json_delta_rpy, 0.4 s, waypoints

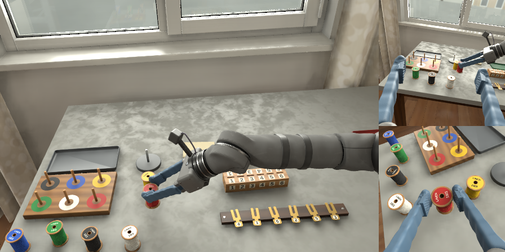R 691 71 95, 60 51 -61, 65 -76 0, 38. L 459 346 242, 88 -48 -7, -48 -88 -4, 124. Camera 178 302 692, 66 -46 -59, -59 -80 -4

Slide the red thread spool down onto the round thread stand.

{"right": {"position": {"x": 56.9, "y": -27.3, "z": 48.8}, "rotation": {"roll": -0.4, "pitch": 0.2, "yaw": -12.9}, "grip": 0.26}, "left": {"position": {"x": -0.1, "y": 0.0, "z": 0.0}}}
